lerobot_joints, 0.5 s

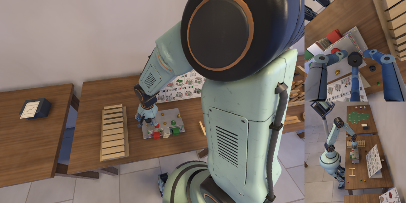R joints -26 21 128 -4 26 1, 336 168 141, 1 1 -100, 87 48 1, 43, tips 0 -30 146, 25 15 146, -25 15 146. Torso joints 314. Base. Head -10 56. Camera 39 198 754, 55 -10 -83, -17 -98 0
{"j1.pos": -26.0, "j2.pos": 20.9, "j3.pos": 128.3, "j4.pos": -4.3, "j5.pos": 26.1, "j6.pos": 0.8, "grip.pos": 30, "thumb_x.pos": 0.0, "thumb_y.pos": -29.7, "thumb_z.pos": 146.3, "index_x.pos": 25.4, "index_y.pos": 15.1, "index_z.pos": 146.2, "middle_x.pos": -25.2, "middle_y.pos": 14.7, "middle_z.pos": 146.3, "t1.pos": 313.6, "forward.pos": 0.0, "left.pos": 0.0, "turn_left.pos": 0.0, "pan.pos": -10.0, "tilt.pos": 56.1}

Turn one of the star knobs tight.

{"j1.pos": -26.0, "j2.pos": 20.9, "j3.pos": 128.1, "j4.pos": -4.4, "j5.pos": 26.3, "j6.pos": -65.6, "grip.pos": 30, "thumb_x.pos": 0.0, "thumb_y.pos": -29.2, "thumb_z.pos": 146.3, "index_x.pos": 25.4, "index_y.pos": 15.3, "index_z.pos": 146.1, "middle_x.pos": -24.6, "middle_y.pos": 14.1, "middle_z.pos": 146.2, "t1.pos": 313.6, "forward.pos": 0.0, "left.pos": -0.1, "turn_left.pos": 0.0, "pan.pos": -10.0, "tilt.pos": 56.1}
